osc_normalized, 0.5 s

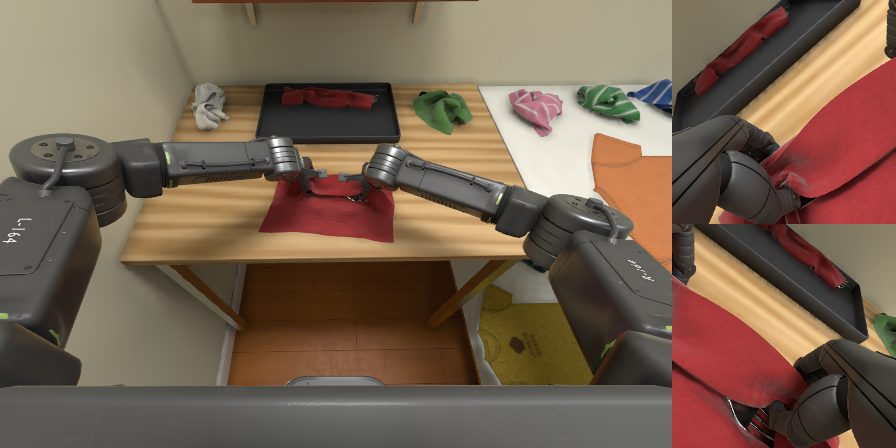R 587 -73 865, -5 10 -99, 100 -8 -5, 7, tips 14 38 99, 17 53 103, 4 60 104, -11 73 102, -23 75 92. L 604 71 866, -6 -10 -99, -100 7 5, 14, tips 14 -35 100, 18 -57 104, 4 -66 104, -10 -73 103, -23 -76 91. Base. Head 0 57. Camera 125 0 1436, 54 0 -84, 0 -100 0

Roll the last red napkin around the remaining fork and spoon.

[0.000, 0.000, 0.000, 0.000, 0.000, 0.000, -0.45, -0.006, -0.187, 0.023, 0.000, 0.122, 0.008, 0.000, 0.082, 0.001, 0.000, 0.009, 0.000, -0.001, 0.015, 0.001, 0.000, 0.000, 0.000, 0.000, 0.000, 0.000, -0.47, -0.009, 0.184, 0.024, 0.000, -0.103, 0.008, 0.000, -0.064, 0.007, 0.000, -0.008, 0.000, -0.001, -0.001, -0.004, 0.000, 0.000, 0.000, 0.000, 0.000]
